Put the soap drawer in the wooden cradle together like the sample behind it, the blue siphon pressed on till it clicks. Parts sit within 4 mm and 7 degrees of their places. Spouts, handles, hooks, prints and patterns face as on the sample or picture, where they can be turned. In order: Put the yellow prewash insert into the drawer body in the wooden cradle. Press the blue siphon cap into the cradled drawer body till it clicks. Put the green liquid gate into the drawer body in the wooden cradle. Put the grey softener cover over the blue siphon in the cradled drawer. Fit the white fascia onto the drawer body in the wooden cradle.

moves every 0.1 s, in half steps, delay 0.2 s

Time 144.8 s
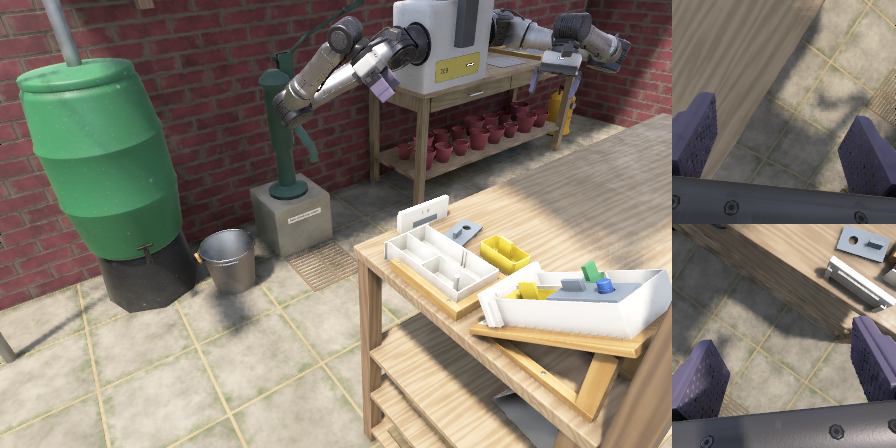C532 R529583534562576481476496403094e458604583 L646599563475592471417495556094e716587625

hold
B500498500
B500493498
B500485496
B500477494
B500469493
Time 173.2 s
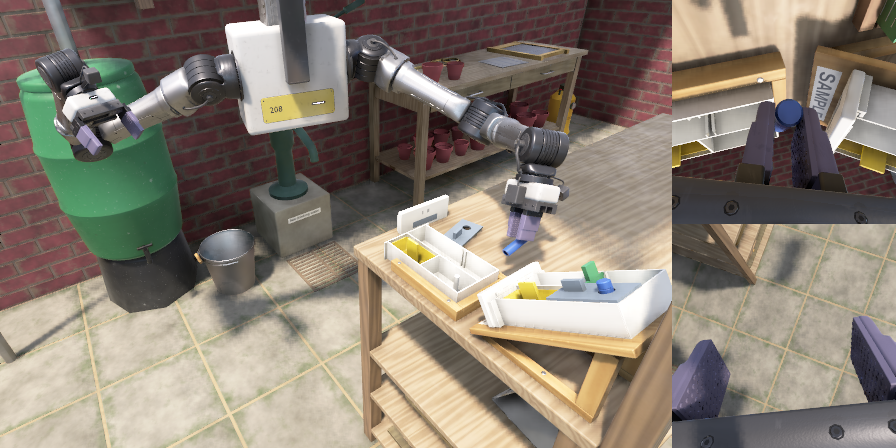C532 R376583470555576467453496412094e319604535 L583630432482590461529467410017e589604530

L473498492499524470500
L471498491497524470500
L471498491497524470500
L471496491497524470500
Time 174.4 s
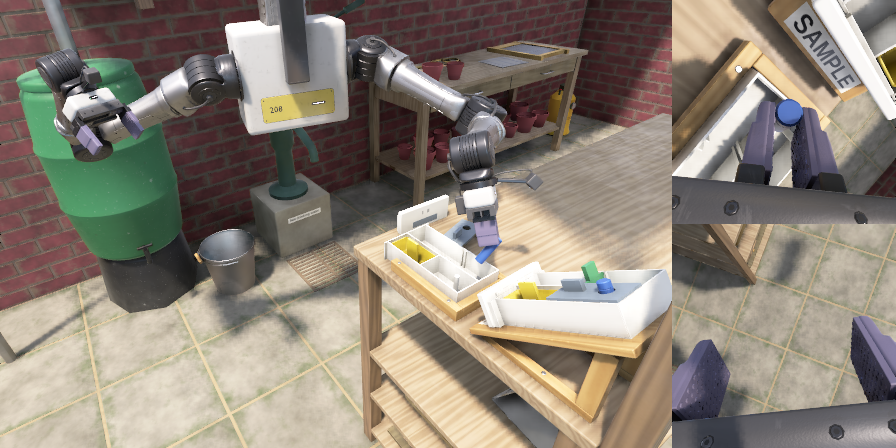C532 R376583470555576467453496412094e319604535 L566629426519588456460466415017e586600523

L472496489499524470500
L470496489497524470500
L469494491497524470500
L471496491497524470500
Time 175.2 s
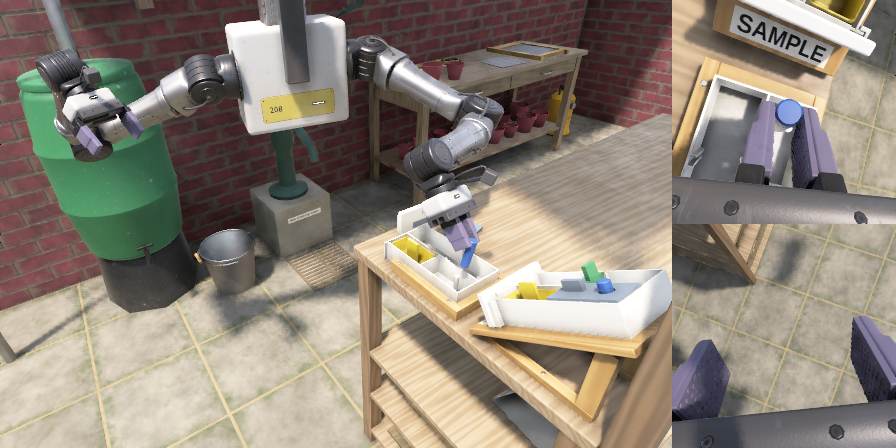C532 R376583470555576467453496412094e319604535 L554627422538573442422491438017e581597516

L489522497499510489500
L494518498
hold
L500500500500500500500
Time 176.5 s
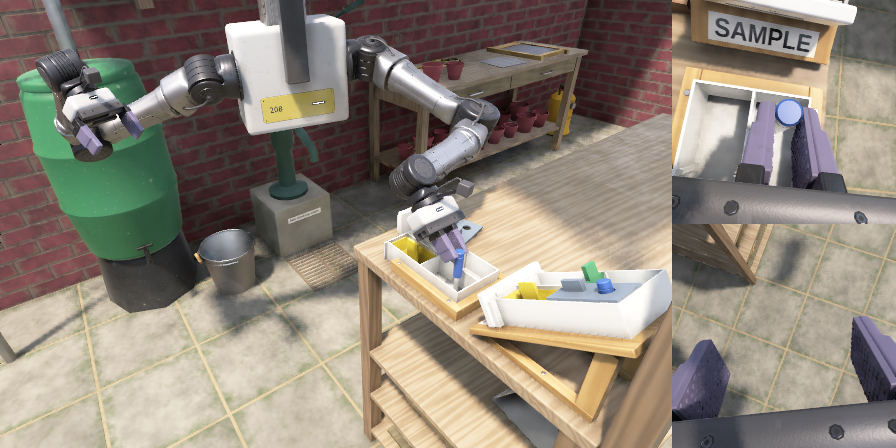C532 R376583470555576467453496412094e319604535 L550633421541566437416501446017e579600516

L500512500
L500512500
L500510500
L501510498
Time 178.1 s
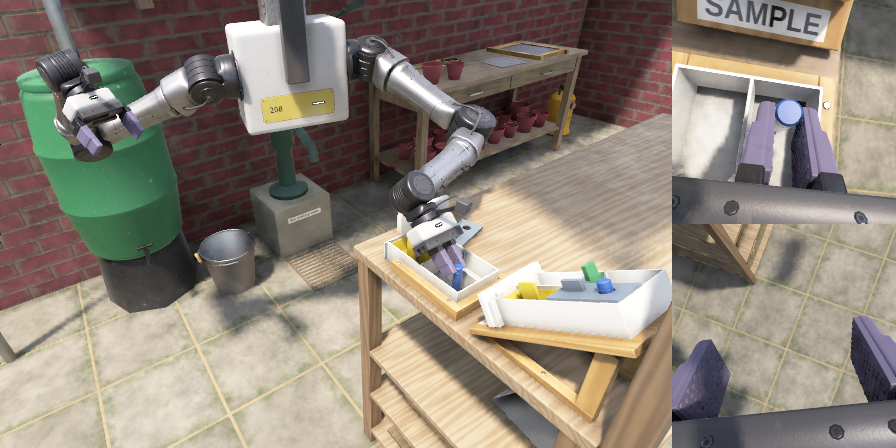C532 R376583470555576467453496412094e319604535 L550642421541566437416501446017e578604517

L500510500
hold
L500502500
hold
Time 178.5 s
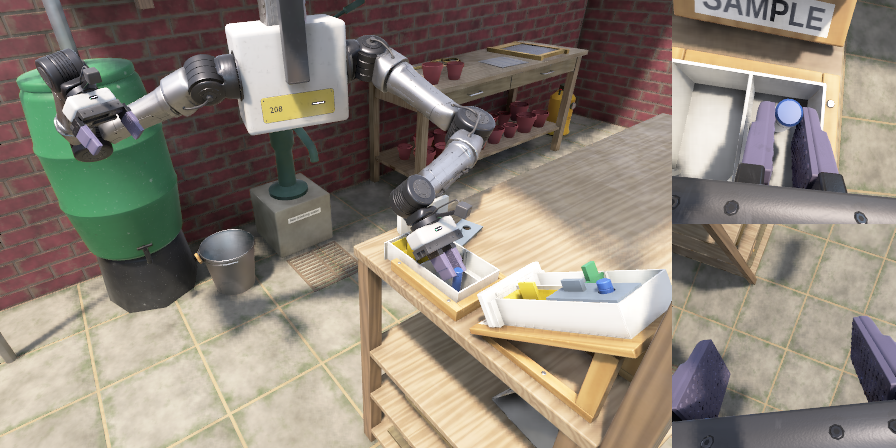C532 R376583470555576467453496412094e319604535 L550644421541566437416501446017e577605517

hold
L499506502
L499510502
L499514502
L499518502
L499522504
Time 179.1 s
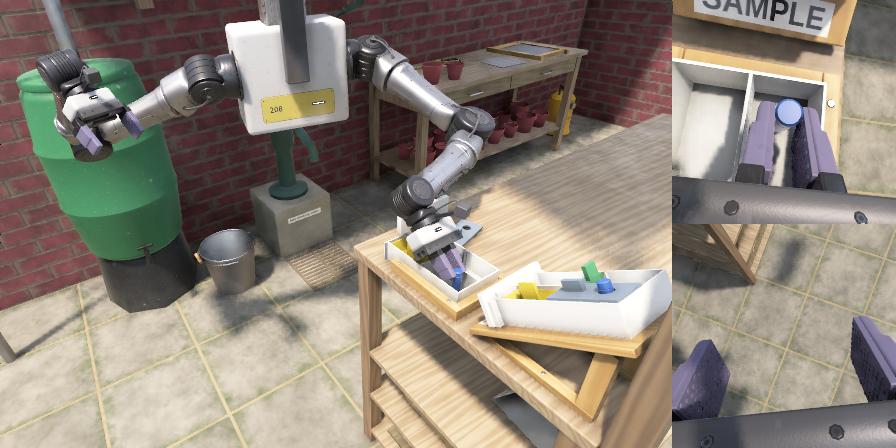C532 R376583470556576467453496412094e319604535 L550644421541566437416500446017e577606517

L499524504
hold
hold
L498530506
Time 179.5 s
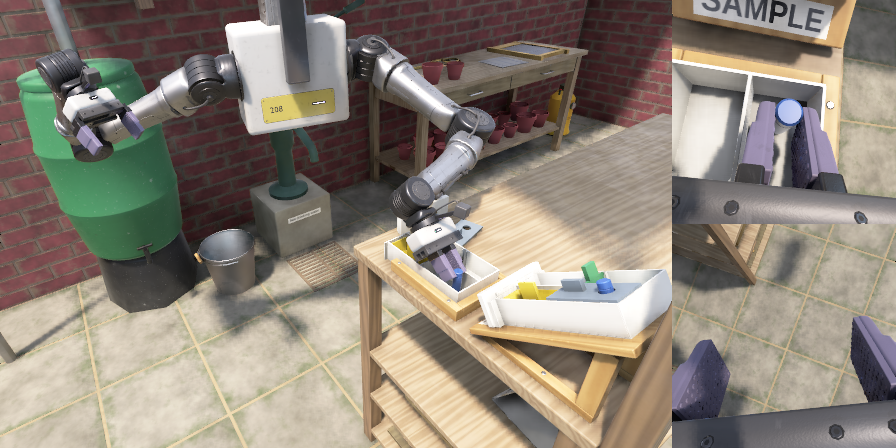C532 R377583470556576467453496412094e319604535 L550645421542565436416500446017e577606517

L498534506
L498536506
hold
hold
L498522506
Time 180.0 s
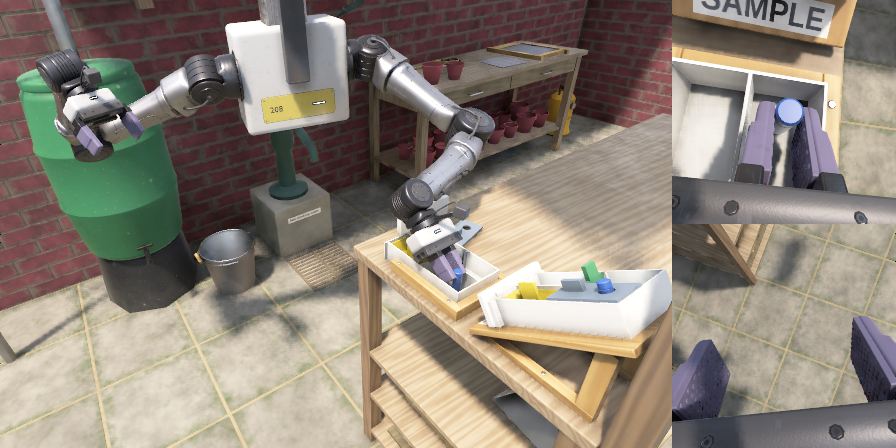C532 R377583469556576467453496412094e319604535 L550646421542564436416500446017e577607517

hold
L499516504
L499508504
L499502502
L499496502
hold
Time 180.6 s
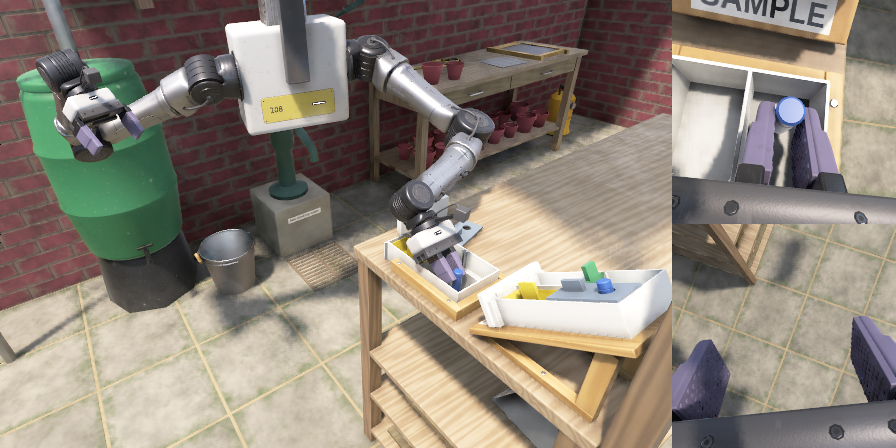C532 R376583470555576467453496412094e319604535 L550646421541565436416500446017e577607517

L502496501
hold
hold
hold
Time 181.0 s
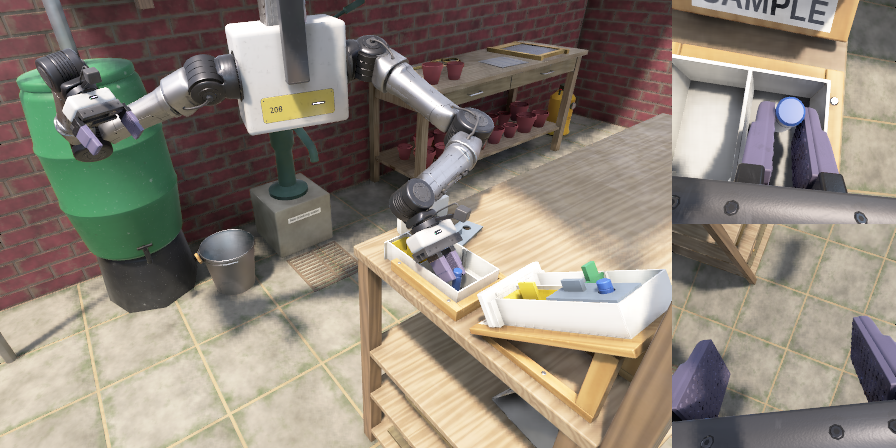C532 R376583470555576467453496412094e319604535 L550646421541566437416501446017e577606517

L500502500
L500504500502500501510
L500502500500500500506
L500500500500500500500
L500500500
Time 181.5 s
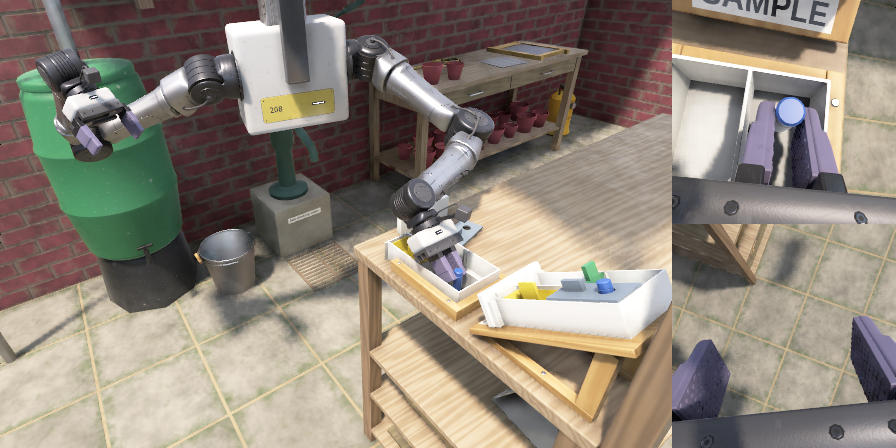C532 R376583470555576467453496412094e319604535 L550646421541567437416501446017e577606517

hold
hold
L500498500
L500484500
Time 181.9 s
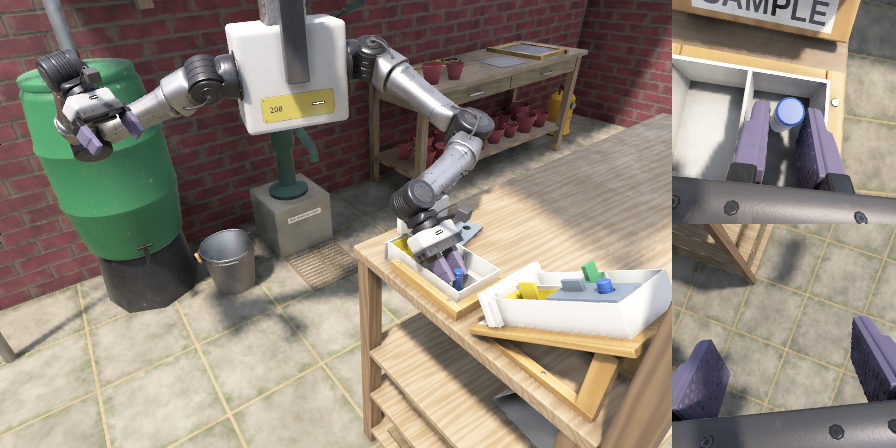C532 R376583470555576467453496412094e319604535 L550646421541567437416500446023e577606517

L502464501
L511442497
L525432493502500501517
L552438487503500503500
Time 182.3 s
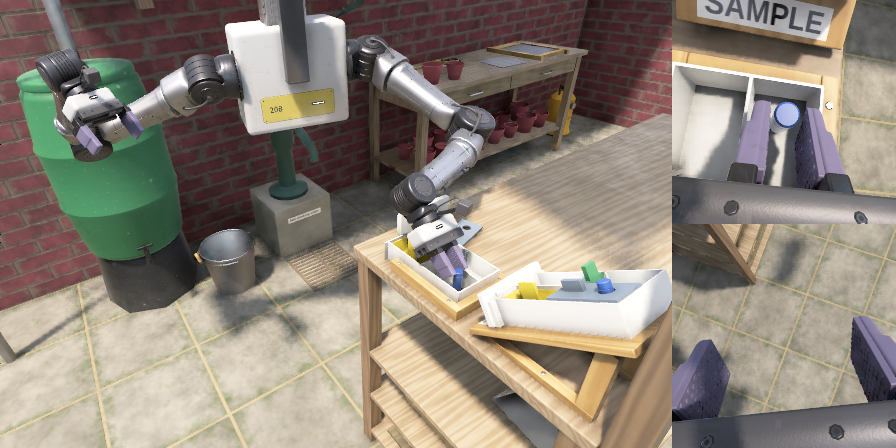C532 R376583470555576467453496412094e319604535 L551640421541567437416500446023e578604517

L575454481507500504500e527458508
L594466478507500504500
L599472476507500504500
L599476476507500504500
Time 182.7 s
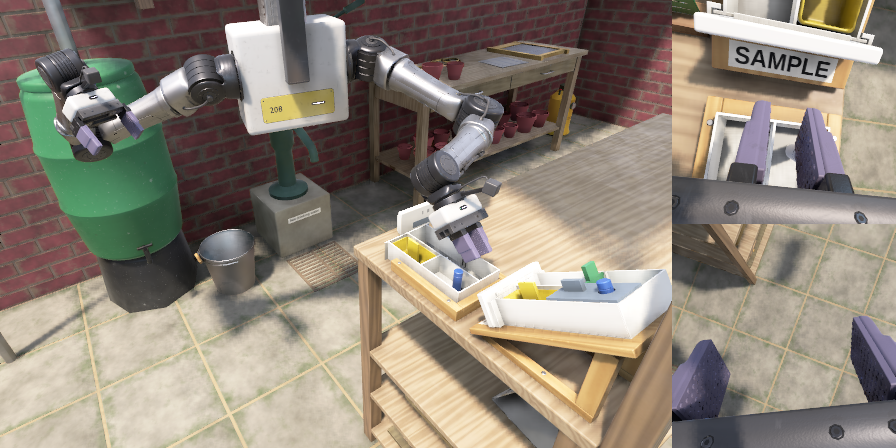C532 R376583470556576467453496412094e319604535 L565629417539570440416501446030e583596518

L599474476507500504500
L599476476507500504500
L599478476506500506500
L595486477506500506500
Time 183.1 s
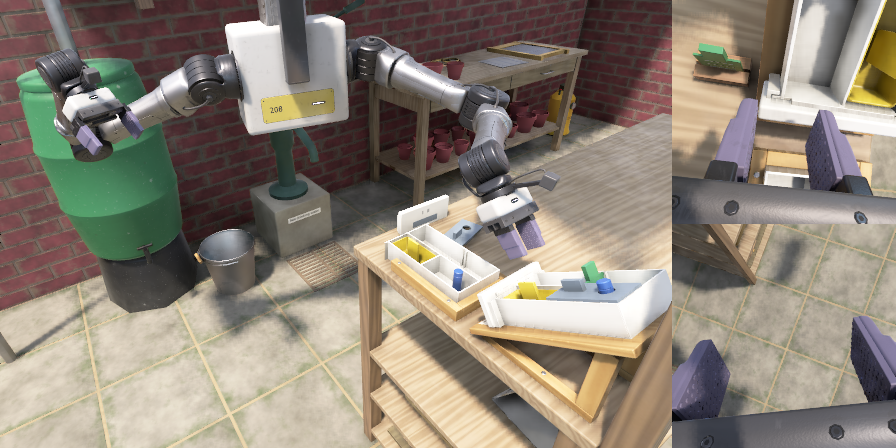C532 R376583470555576467453496412094e319604535 L586624412537574444416501446040e585590518

L588498479507500504500
L572522482506500502500
L554542487504500501500
L530550492
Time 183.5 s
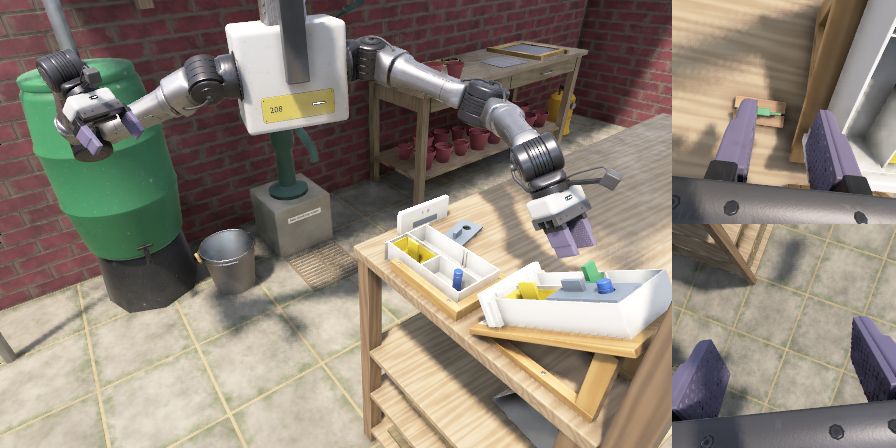C532 R376583470555576467453496412094e319604535 L602623409534578447416500446040e583587515

L511546497
L500528500
hold
hold
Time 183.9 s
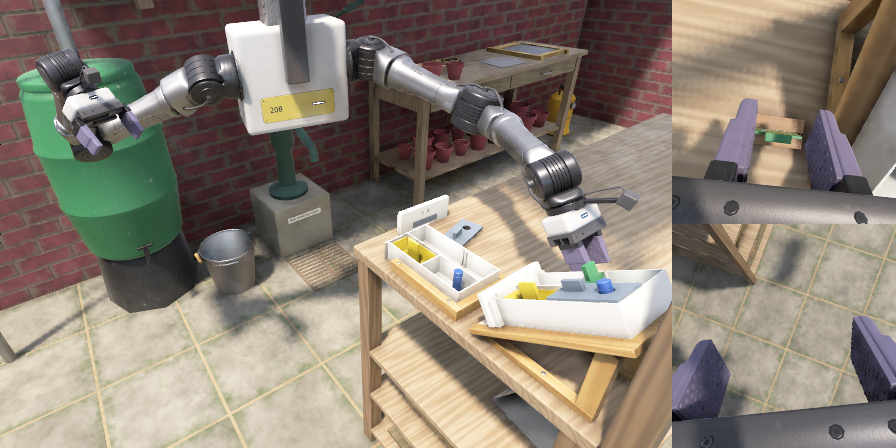C532 R376583470555576467453496412094e319604535 L608632407533579448416500446040e578590512

hold
L501510498
L501522498
L500528500501498502500
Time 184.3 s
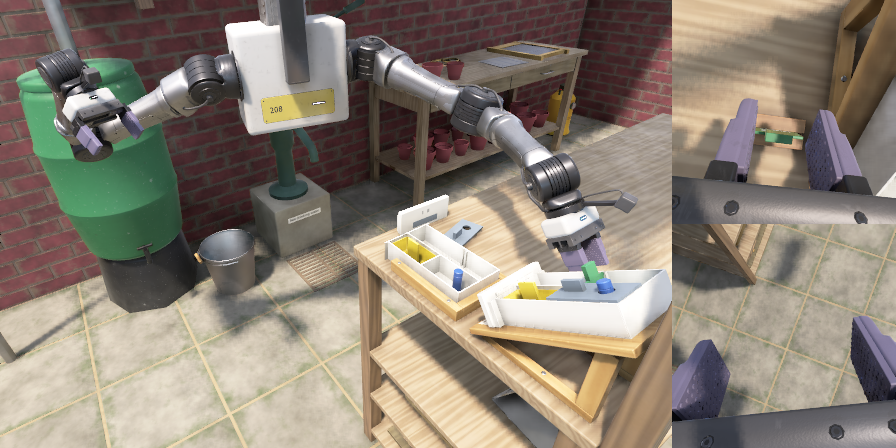C532 R376583470555576467453496412094e319604535 L608633407534579448416500446040e578590511

L500528500
L500526500500500500500
L500524500
hold
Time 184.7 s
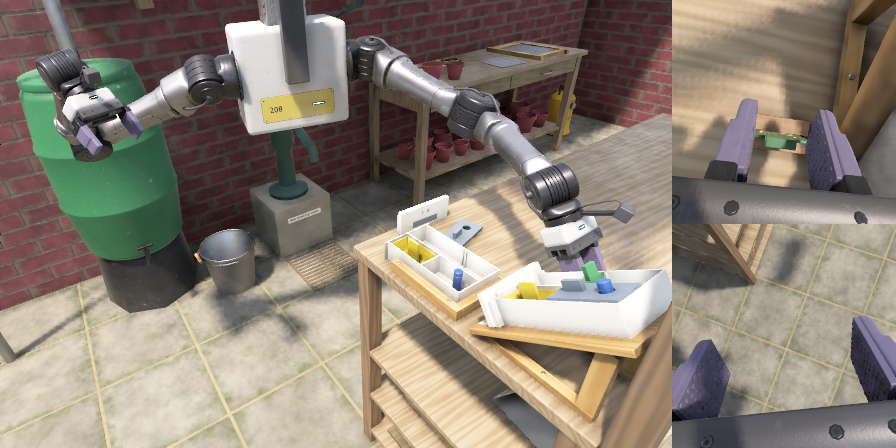C532 R376583470555576467453496412094e319604535 L608638407533579449416500445040e576592510

L500504500
hold
L500500500500500500460
hold
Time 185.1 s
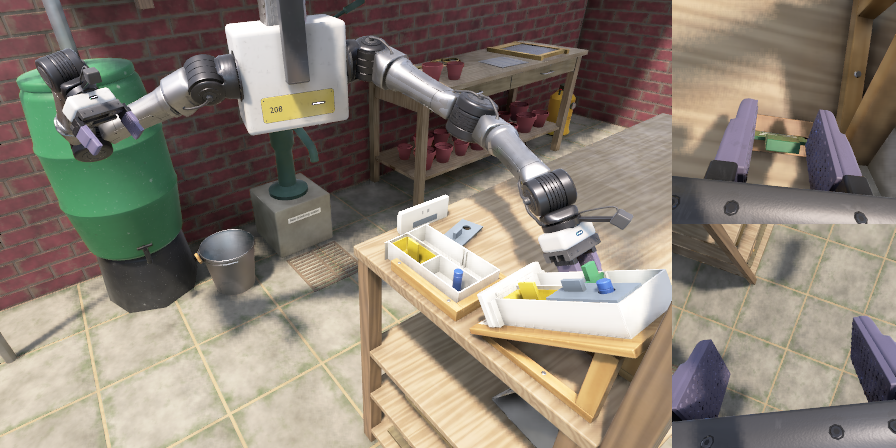C532 R376583470555576467453496412094e319604535 L608640407533579448416500446040e576593510

L500500500
hold
hold
hold
hold
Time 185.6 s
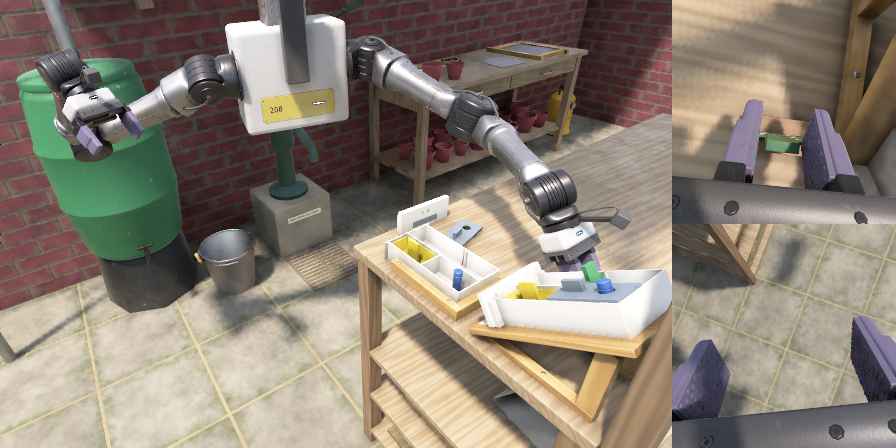C532 R376583470555576467453496412094e319604535 L608640407533579449416500446024e576593510

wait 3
L500482500
L497464503
L485448521
L470450543
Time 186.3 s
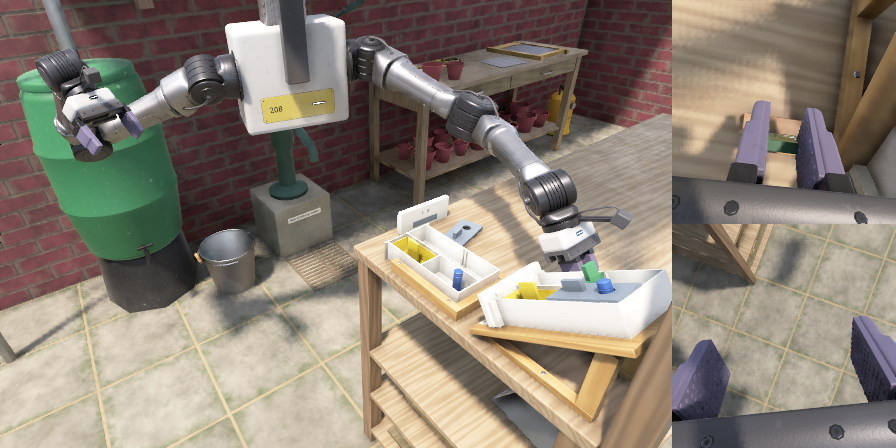C532 R376583470555576467453496412094e319604535 L608638407533579448416500446023e577592511

L454462568
L443478579
L432486580
L423488575
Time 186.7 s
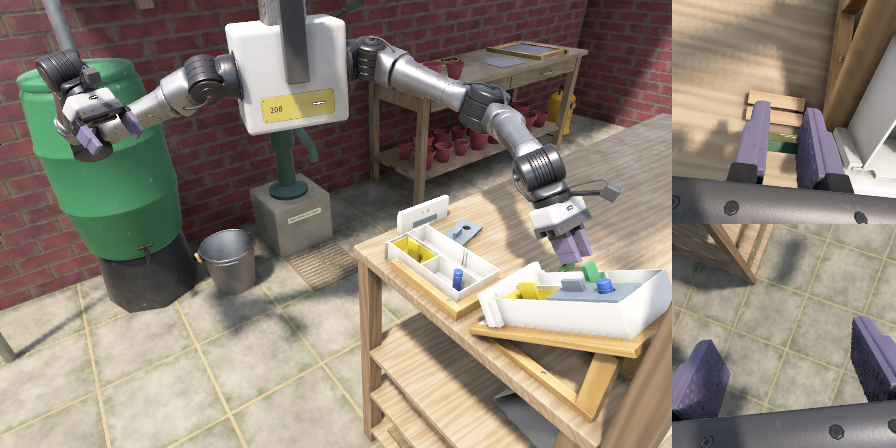C532 R376583470556576467453496412094e319604535 L601629417534579448416500446023e590591524

L414488564
L407488551
L401488537e499498498
L398490526
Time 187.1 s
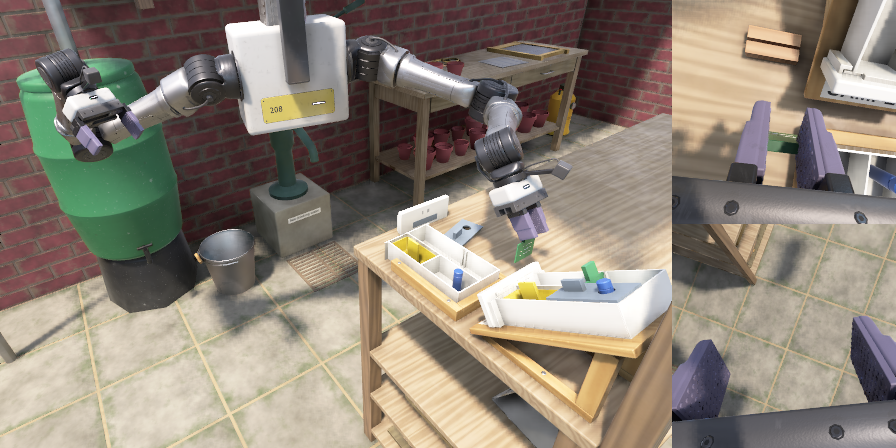C532 R376583470556576467453496412094e319604535 L587626430534579448416500446023e595592532

L401494516
L411502513
L435514507
L463520505500498500500
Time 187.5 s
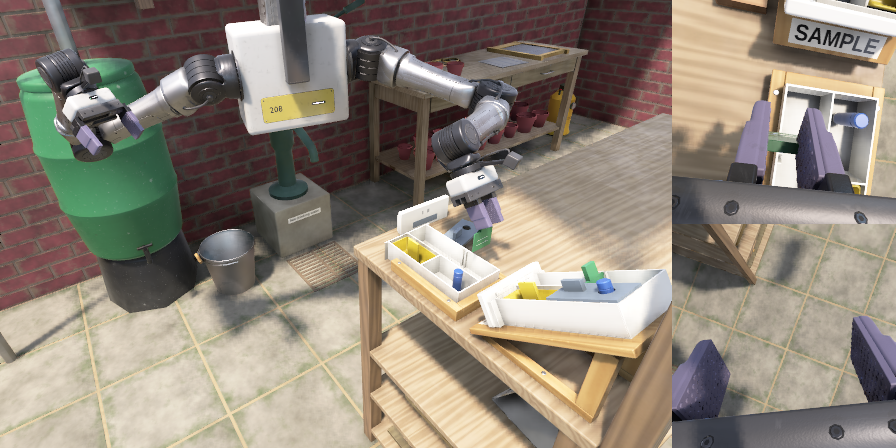C532 R376583470555576467453496412094e319604535 L565624436534579448416500446023e592593528

L487518502
hold
hold
hold
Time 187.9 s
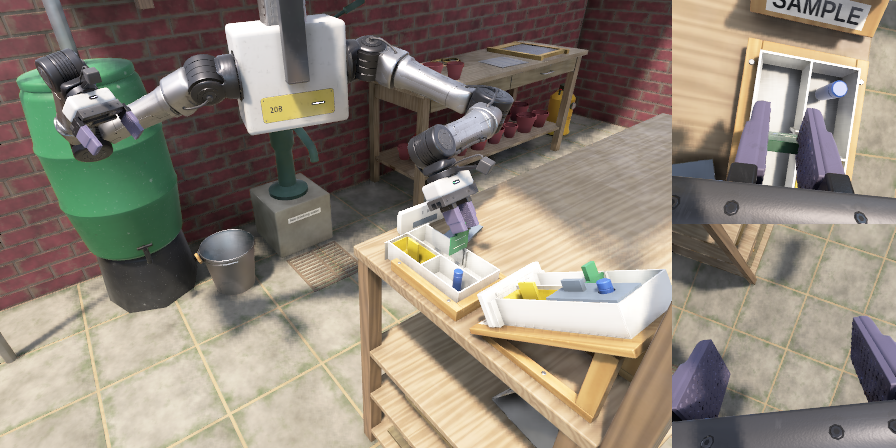C532 R376583470555576467453496412094e319604535 L558627437534579449417500445023e590595526

hold
L500504500501502502500
L500508500
L500510500
L500510500
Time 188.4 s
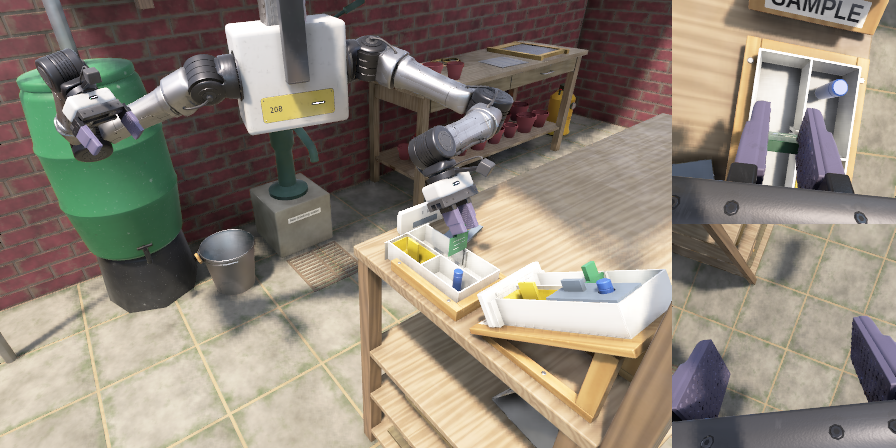C532 R376583470555576467453496412094e319604535 L558628437533579449416500446023e590595526

L500510500
L500510500
L500512500
L500512500
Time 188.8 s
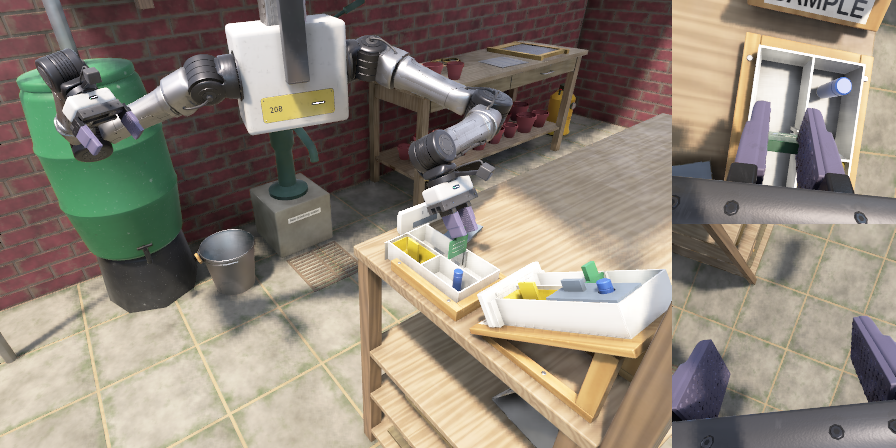C532 R376583470555576467453496412094e319604535 L558630437533579449416500446023e590596527

L500512500
L500510500
L500510500
L500510500
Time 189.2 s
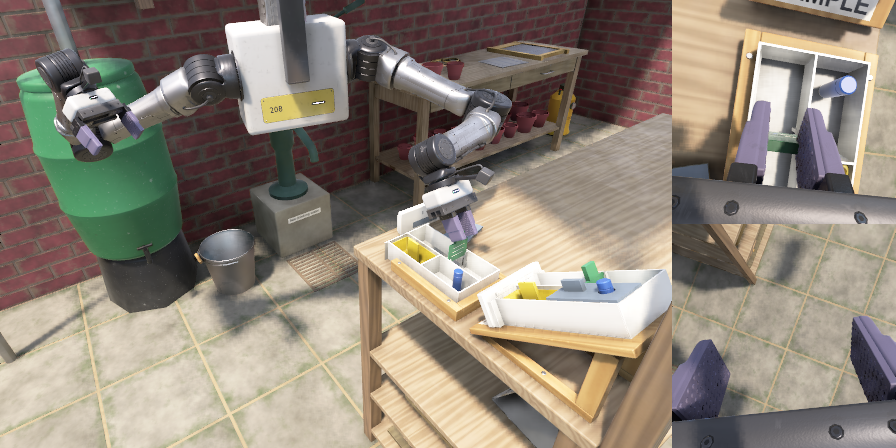C532 R376583470555576467453496412094e319604535 L558633437533580449416500446023e590598527

L500510500
L500510500
L500510500
L500512500
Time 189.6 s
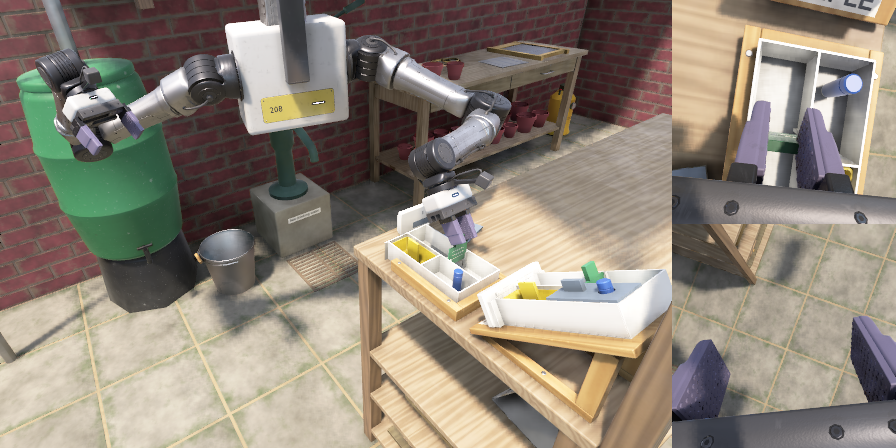C532 R376583470555576467453496412094e319604535 L558635437533579449416500446023e590599527

L500512500
L500512500
L500510500
L500510500
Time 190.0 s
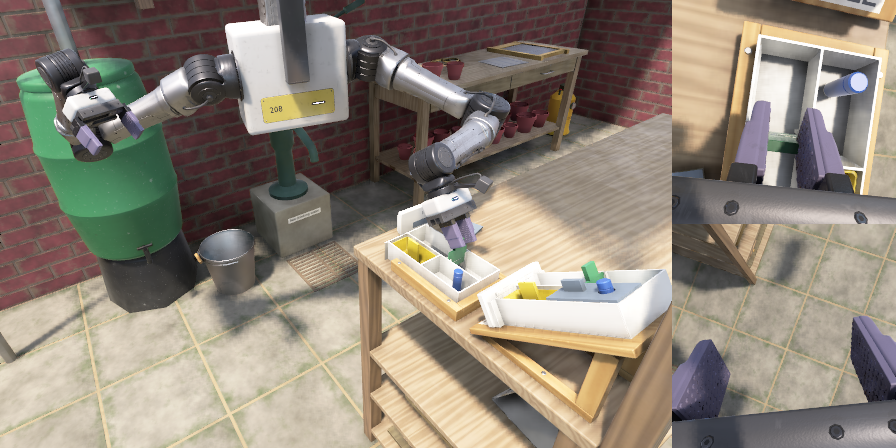C532 R376583470555576467453496412094e319604535 L558637437533579449416499446023e589599527

L500510500
L500510500
L500510500
L500508500500500500510
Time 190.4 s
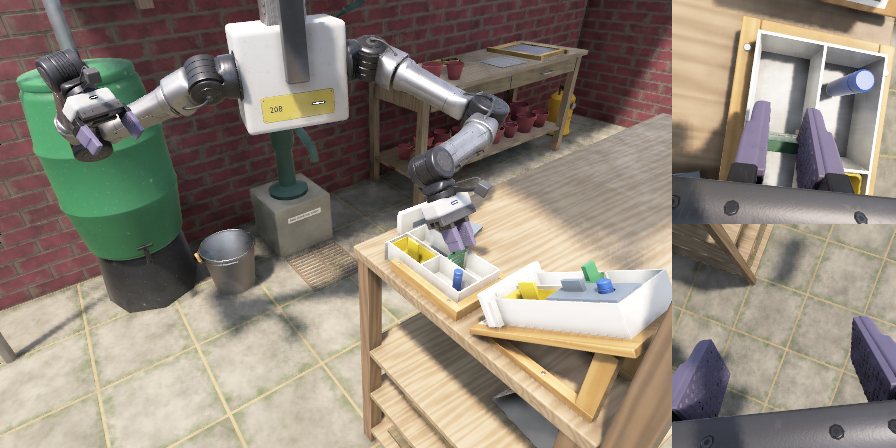C532 R376583470555576467453496412094e319604535 L558639437533579449416500446023e589601528

L500504500500500500508
hold
hold
hold
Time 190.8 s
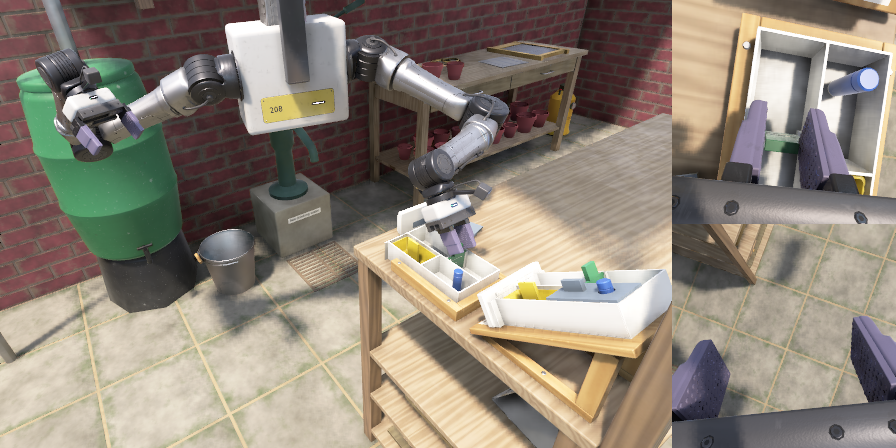C532 R376583470555576467453496412094e319604535 L558640437533579449416500446033e589601528

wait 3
L500484500
L501464502e507476496
L506446514502496501500
L511444533503492503517
